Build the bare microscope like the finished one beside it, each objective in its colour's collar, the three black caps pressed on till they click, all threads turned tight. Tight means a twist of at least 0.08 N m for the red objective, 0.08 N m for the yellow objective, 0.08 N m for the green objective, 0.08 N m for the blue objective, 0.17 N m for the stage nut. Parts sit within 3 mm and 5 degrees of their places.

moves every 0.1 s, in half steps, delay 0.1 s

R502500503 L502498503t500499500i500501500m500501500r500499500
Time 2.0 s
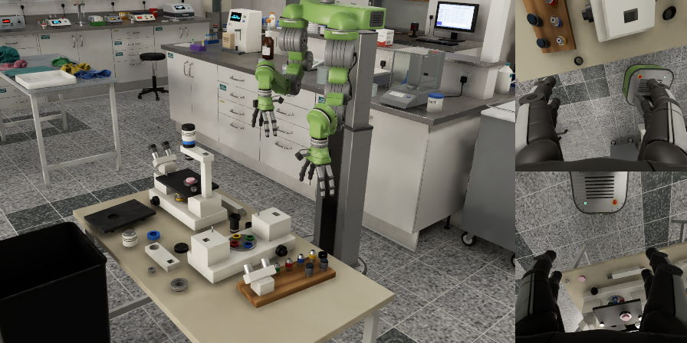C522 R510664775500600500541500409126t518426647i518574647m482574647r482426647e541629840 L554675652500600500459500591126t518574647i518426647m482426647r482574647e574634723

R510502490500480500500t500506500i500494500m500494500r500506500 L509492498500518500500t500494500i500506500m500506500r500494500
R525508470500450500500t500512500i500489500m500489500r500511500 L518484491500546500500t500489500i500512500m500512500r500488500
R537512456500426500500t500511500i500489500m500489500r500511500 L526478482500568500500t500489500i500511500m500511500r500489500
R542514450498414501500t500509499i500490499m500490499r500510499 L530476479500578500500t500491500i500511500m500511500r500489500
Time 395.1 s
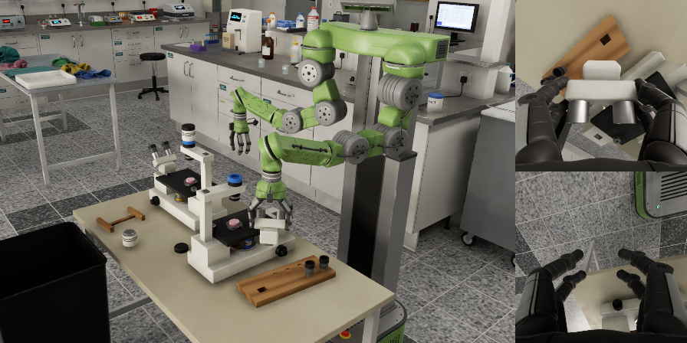C522 R483696796500600500545500411049t519467647i518533646m482533646r482467646e543645750 L512680597500600499401500516093t518555647i518446647m482446646r482555647e578631635

hold
hold
hold
hold
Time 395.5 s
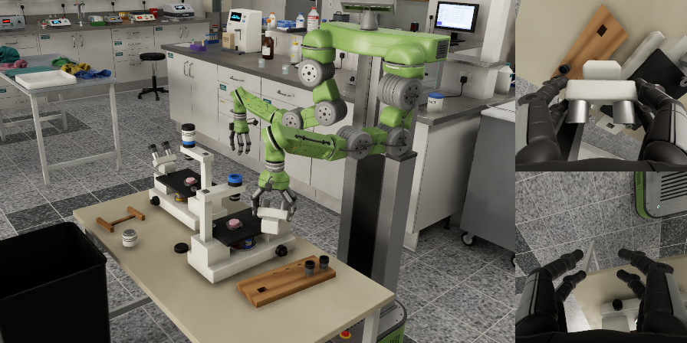C522 R483696796500600500545500411049t519467647i518533646m482533646r482467646e543645750 L514676601500600500404500529093t518555647i518446647m482446646r482555647e580629637

hold
L503492503
hold
hold
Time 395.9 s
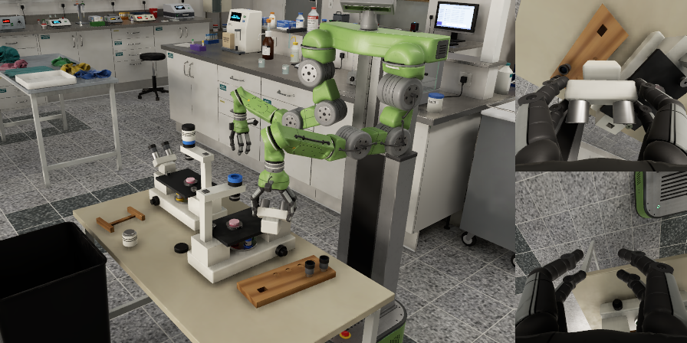C522 R483696796500600500545500411049t519467647i518533646m482533646r482467646e543645750 L514676601500600500404500529093t518555647i518446647m482446646r482555647e580629637

hold
B496502500
B485507500
B470514500
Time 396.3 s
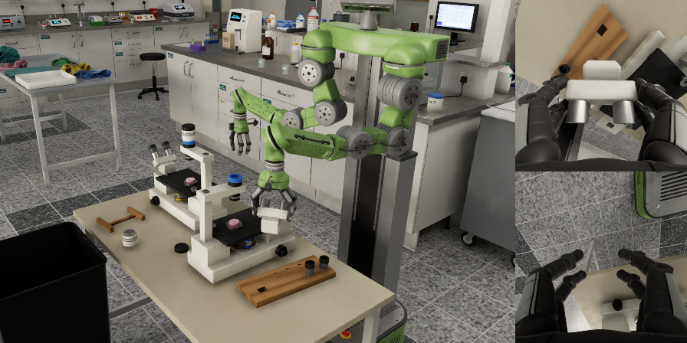C522 R483697796500600500545500411049t519467647i518533646m482533646r482467646e544645750 L514676601501600500404500529093t518555647i518446647m482446646r482555647e580629637

B458519499
B452522499
L512492503 B454521499
B464517500
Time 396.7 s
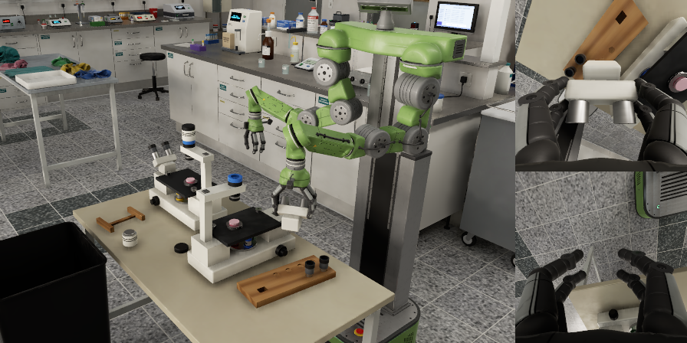C522 R503696801500600500545500410049t519467647i518533646m482533646r482467646e561645754 L534675606500600500404500529093t518555647i518446647m482446646r482555647e597629641

B479510500
L482504495499500498500
L482504495
hold
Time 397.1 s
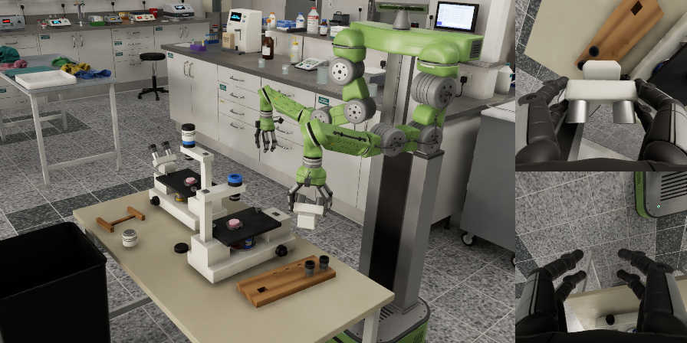C522 R511696803499600500545500411049t519467647i518533646m482533646r482467646e571646756 L542675607500600500404500529093t518555647i518446647m482446646r482555647e607629643

hold
hold
hold
hold
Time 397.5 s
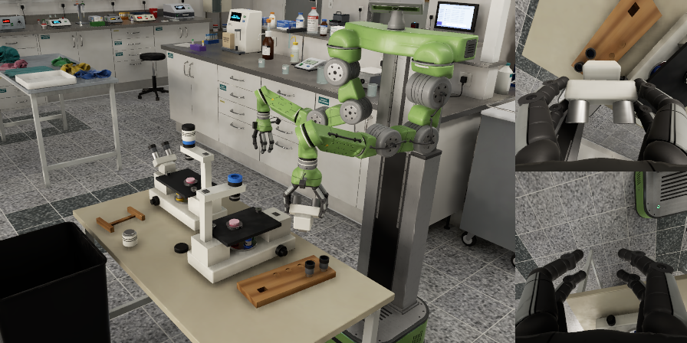C522 R510696803500600500545500410049t519467647i518533646m482533646r482467646e571645756 L540676607500600500404500529093t518555647i518446647m482446646r482555647e607629644

L502498499
hold
hold
L493496529500508500500
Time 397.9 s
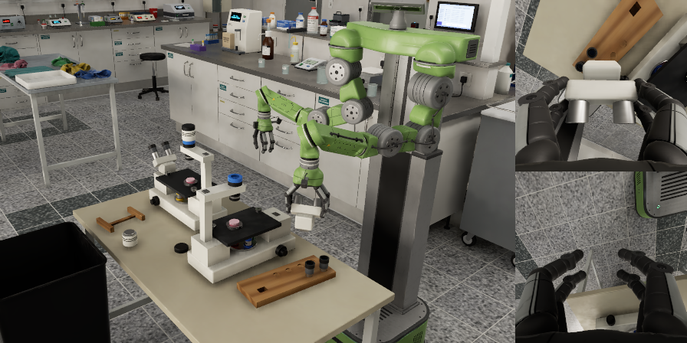C522 R510696802500600500545500411049t519467647i518533646m482533646r482467646e571646756 L541676607500600500404500529093t518555647i518446647m482446646r482555647e607629644

L485498564500516500500
L475500595500530500500
L470502608500538500500
L466502614500544500500
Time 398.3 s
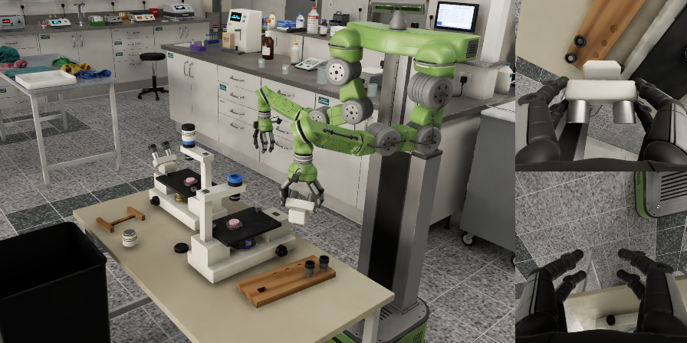C522 R510696803500600500545500410049t519467647i518533646m482533646r482467646e571645756 L537677621501600500410501543093t518555647i518446647m482446646r482555647e607630648

L465506617500544500500
L461510614501544502500
L460512606503542501500
L462514585503534501500
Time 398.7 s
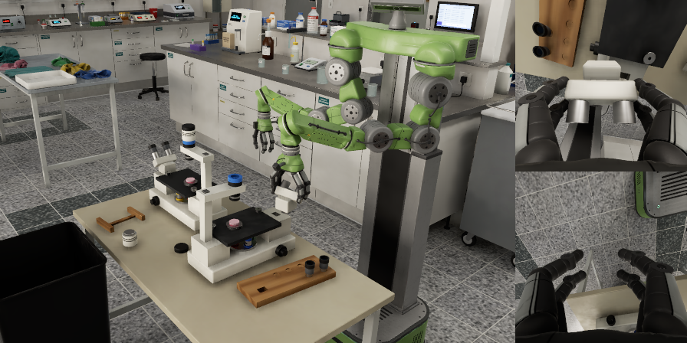C522 R510696803500600500545500411049t519467647i518533646m482533646r482467646e571646756 L529679642501600499425501566093t518555647i518446647m482446646r482555647e604630657

L466512561501524502500
L482508532501512502500
L496500511
hold
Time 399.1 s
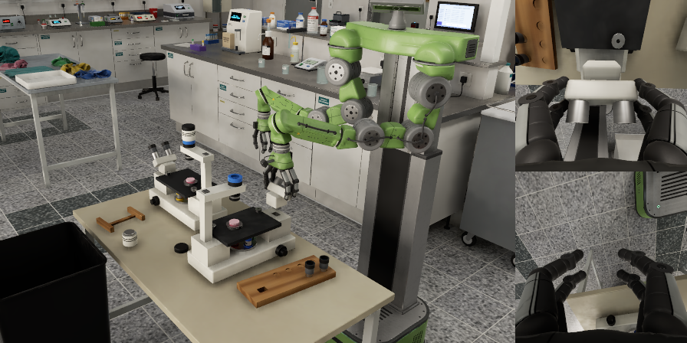C522 R510696803500600500545500411049t519467647i518533646m482533646r482467646e571645756 L522682656501600500439501579093t518555647i518446647m482446646r482555647e598630662

hold
hold
hold
L501496497
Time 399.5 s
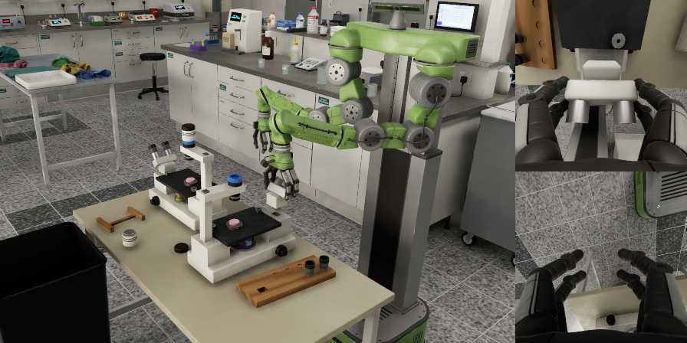C522 R510696803500600500545500411049t519467647i518533646m482533646r482467646e571645756 L522682656501600500438500579093t518555647i518446647m482446646r482555647e598631662

hold
hold
hold
L504500500
L504506500499502503500
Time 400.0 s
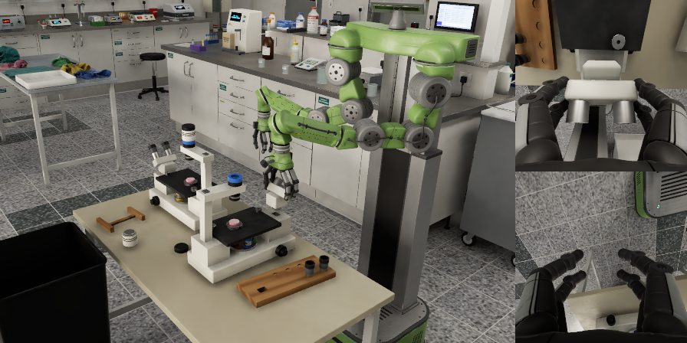C522 R510696803500600500545500411049t519467647i518533646m482533646r482467646e571645756 L522682655501600500438500579093t518555647i518446647m482446646r482555647e598631662

L504512500
L504512498
L502512499
L504510498
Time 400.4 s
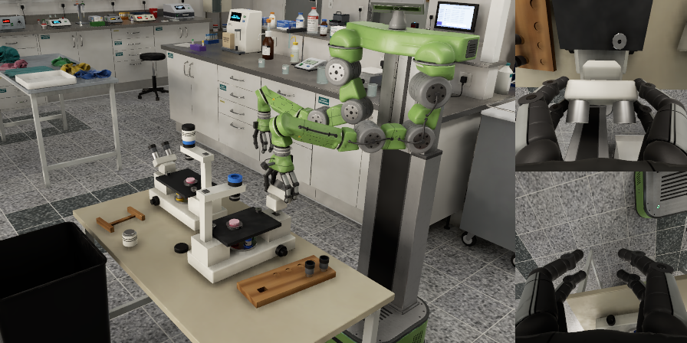C522 R510696803500600500545500410049t519467647i518533646m482533646r482467646e571645756 L522685655500600500439500579093t518555647i518446647m482446646r482555647e599633662

L504510500
L502508499
L503506501
L504504500
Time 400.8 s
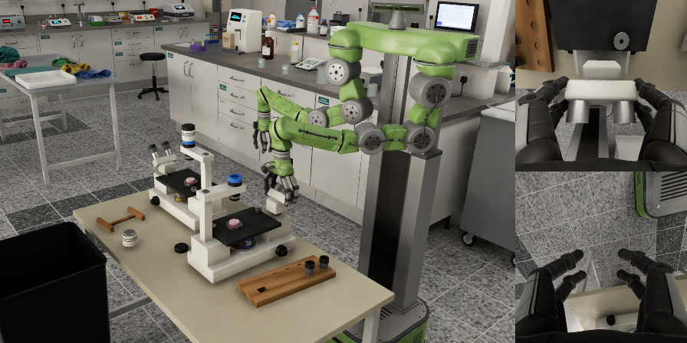C522 R510696803500600500545500411049t519467647i518533646m482533646r482467646e571645756 L522688655500600500439500579093t518555647i518446647m482446646r482555647e599634662

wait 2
L503496501
hold
L503498501
L504502498
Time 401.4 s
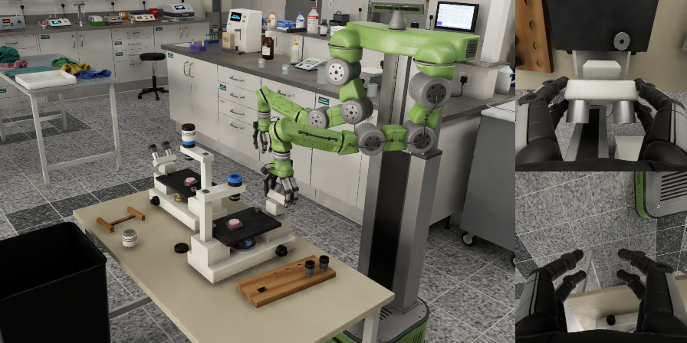C522 R510696803500600500545500411049t519467647i518533646m482533646r482467646e571645756 L522689655500600500439500579093t518555647i518446647m482446646r482555647e599635662

L504506498
L504508500
L503510501t500471498i500542495m500542494r500457495
Lt500490501i500515501m500515501r500485501
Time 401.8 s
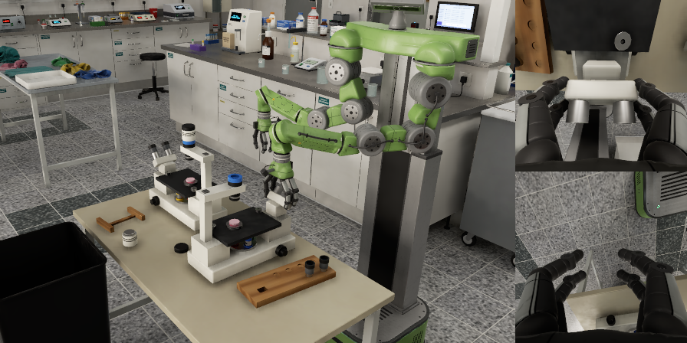C522 R510696803500600500545500410049t519467647i518533646m482533646r482467646e571645756 L522691655500600500439500579093t518555647i518446647m482446646r482555647e600636662

Lt500501500i500499500m500500501r500501500
Lt500501500i500499500m500499500r500501500
Lt500501500i500499500m500499500r500501500
Lt500502500i500499500m500499500r500501500
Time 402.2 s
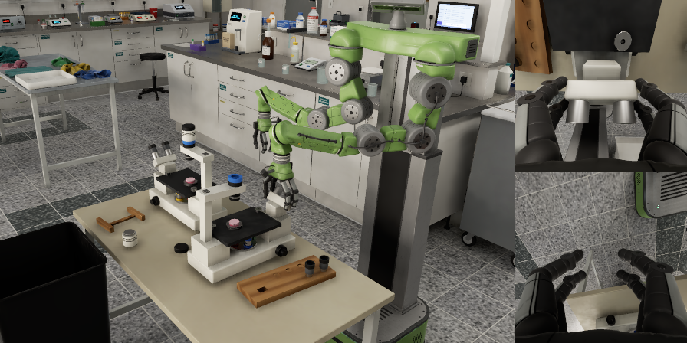C522 R510696803500600500545500410049t519467647i518533646m482533646r482467646e571645756 L522692655500600500439500579098t518557647i518443647m482443646r482557647e599636662

L504500498t500506499i500495500m500495500r500505500
Lt500510499i500489500m500490500r500512500
Lt500507500m500492500r500509500
Li500496499r500503499
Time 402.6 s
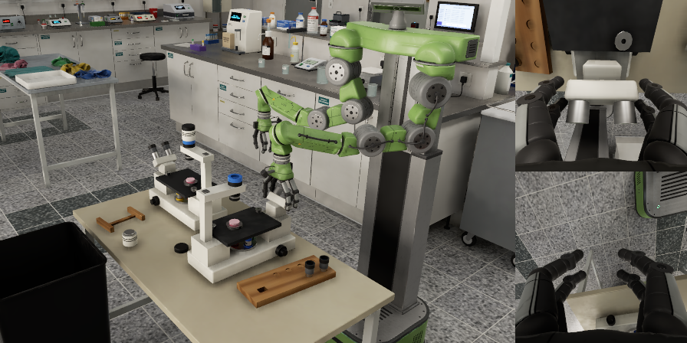C522 R510696803500600500545500411049t519467647i518533646m482533646r482467646e571645756 L522692655500600500439500579115t518565646i518435647m482436647r482566647e599636662

Li500501499
hold
Lt500499500
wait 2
L503472501
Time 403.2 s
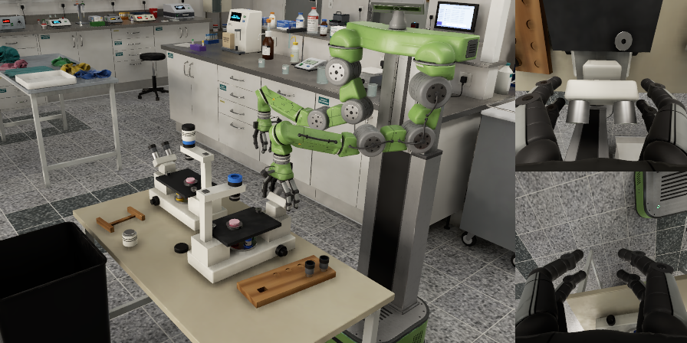C522 R510696803500600500545500411049t519467647i518533646m482533646r482467646e571645756 L522692655500600500439500579116t518566647i518434646m482434647r482566646e599636662

L503446501
L503430501
L505432496500496500500t500498500i500504500m500503500r500496500
L511436480500482500500t500492500i500509500m500509500r500491500
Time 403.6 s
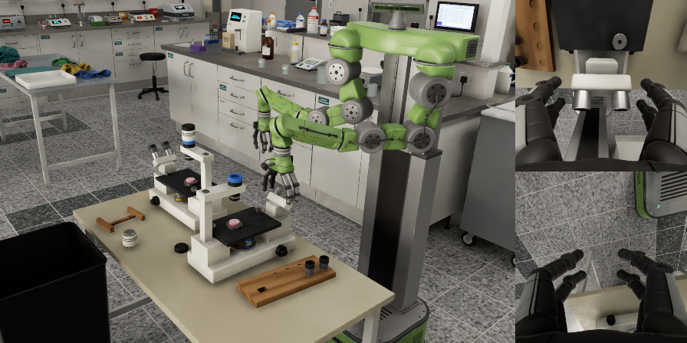C522 R510696803500600500545500411049t519467647i518533646m482533646r482467646e571645756 L522683655499600500439500579116t518566647i518434646m482434647r482566646e599632662

L519446459500466500500t500489500i500513500m500512500r500487500
L528466439502454499500t500491500i500513500m500512500r500487500
L533488426502450499500t500494500i500513500m500512500r500487500
L533510422499450498500t500495500i500513500m500512500r500487500
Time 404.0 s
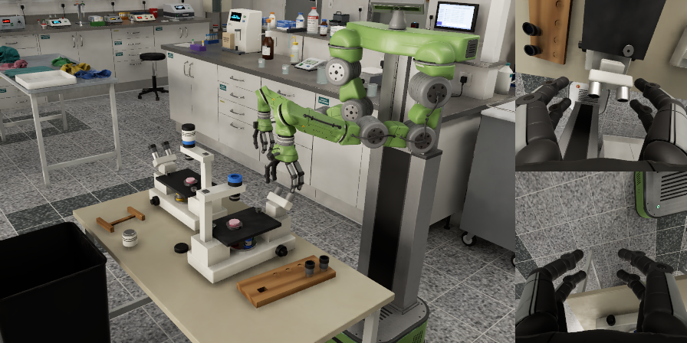C522 R510696803500600500545500411049t519467647i518533646m482533646r482467646e571645756 L524673650499600499427500568095t518556647i518445646m482444647r482556646e600627659

L531524422499450498500t500495500i500513500m500512500r500487500
L531536427500450500500t500493500i500512500m500512500r500488500
L530542430500450500500t500491500i500512500m500512500r500488500
L529548432500450500500t500490500i500512500m500512500r500488500
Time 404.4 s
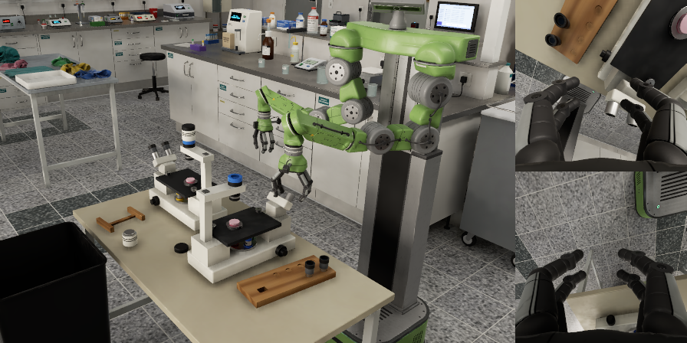C522 R510696803500600500545500411049t519467647i518533646m482533646r482467646e571645756 L531677632500600500406500534070t518548647i518462646m482460647r482538646e604632653

L526550431498450501500t500491500i500512500m500512500r500488500
L527552433498450501500t500488500i500505500m500511500r500494500
L528554435498450501500t500488500i500505500m500505500r500495500
L526552436500450500500t500488500m500504500r500497500
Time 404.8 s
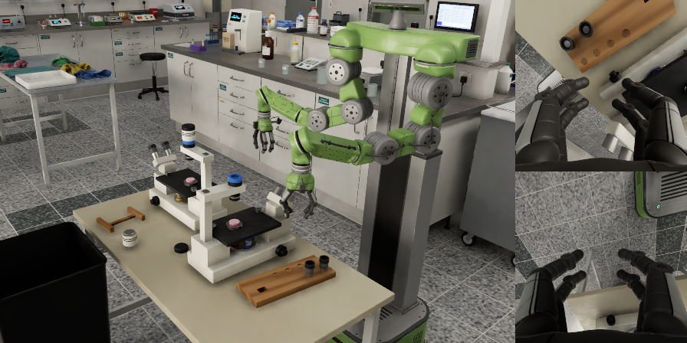C522 R510696803500600500545500410049t519467647i518533646m482533646r482467646e571645756 L537687618500600500400500498044t518535647i518475646m482474647r482525646e607639648

L524552437500450500500t500497499i500506499m500506499r500494499
L523552435498450501500t500487496i500522493m500522493r500478493
L524552437498452501500t500496500i500500501m500501500r500500501
L523550439498464501500t500488497i500512496m500512496r500488496
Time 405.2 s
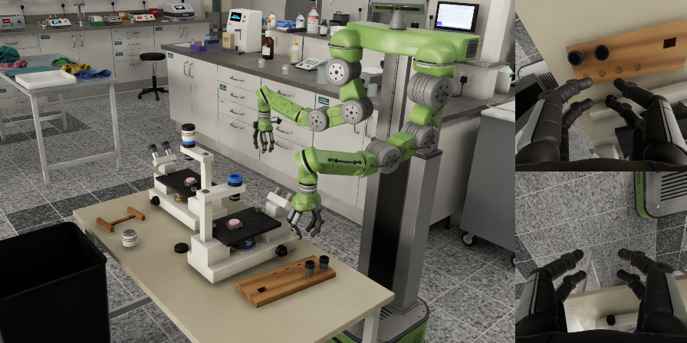C522 R510696803500600500545500410049t519467647i518533646m482533646r482467646e571645756 L541698605500600500407500463023t518524646i518484645m482484645r482516645e608645643

L520544447498480501500t500502502i500490503m500489503r500510503
L514526467498492501500
L508508488m500490503
hold
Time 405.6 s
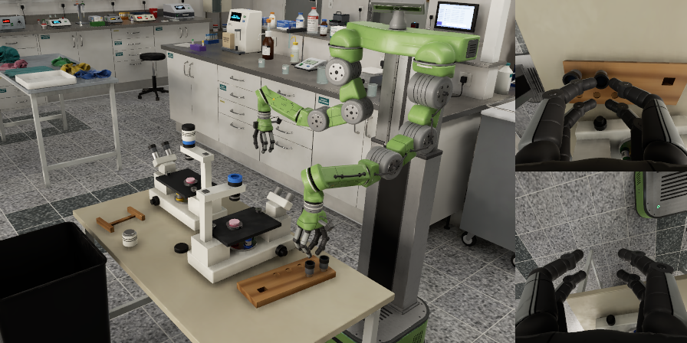C522 R510696802500600500545500411049t519467647i518533646m482533646r482467646e571645756 L545707594500600500415500447020t518519646i518483646m482483646r482517646e608648639

L501498502500500500500t500501500
Li500499500
hold
hold
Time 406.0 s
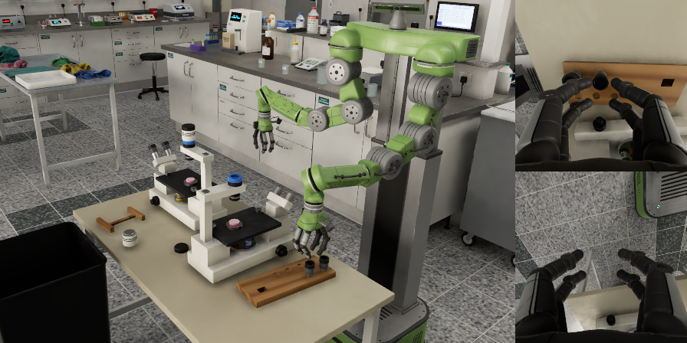C522 R510696803500600500545500410049t519467647i518533646m482533646r482467646e571645756 L545707594500600499415500447026t518521647i518479647m482479647r482521646e608648638

hold
hold
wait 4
L504522500
L504544500
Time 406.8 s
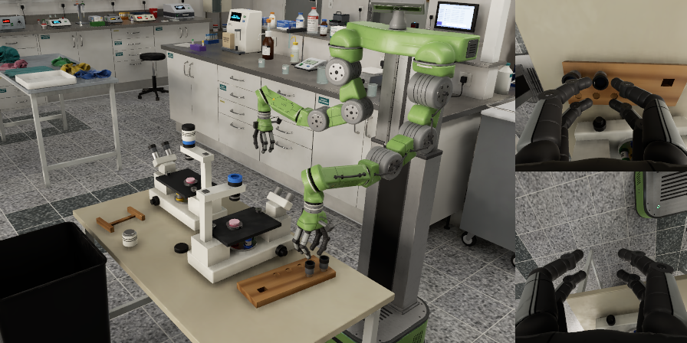C522 R510696803500600500545500411049t519467647i518533646m482533646r482467646e571645756 L545708594500600499415500447027t518521647i518479647m482479647r482521646e608648638

L504556500
L502548499
L503530501
L503510501
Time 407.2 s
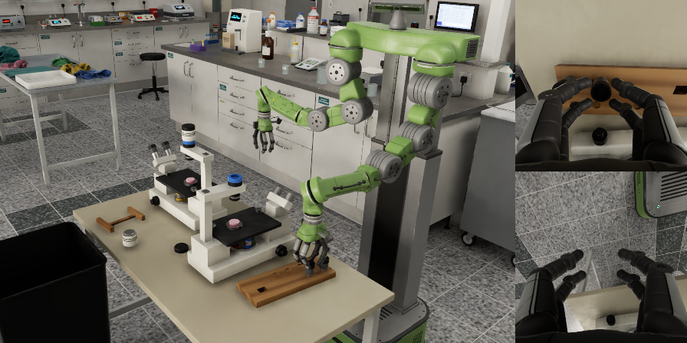C522 R510696803500600500545500411049t519467647i518533646m482533646r482467646e571645756 L545718594500600500415500447027t518521647i518479647m482479647r482521646e608651638

hold
Lt500497500i500503500m500503500r500498500
Lt500495500i500505500m500505500r500495500
L502500499t500495500m500505500
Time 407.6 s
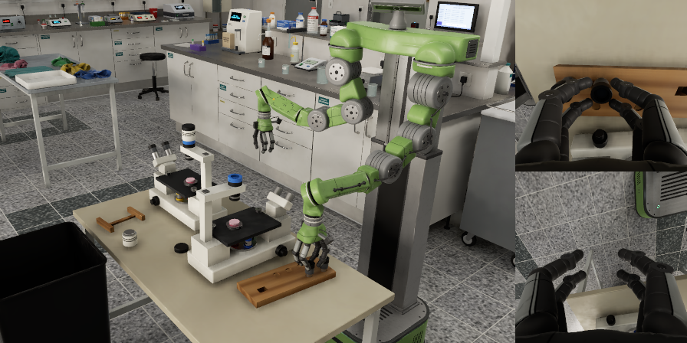C522 R510696803500600500545500410049t519467647i518533646m482533646r482467646e571645756 L545719594500600499415500447024t518520647i518480647m482480647r482520646e608651639

Lt500495500i500505500m500505500r500495500
Lt500495500i500505500m500505500r500495500
Lt500495500i500505500m500505500r500495500
Lt500500499i500505500m500500499r500495500
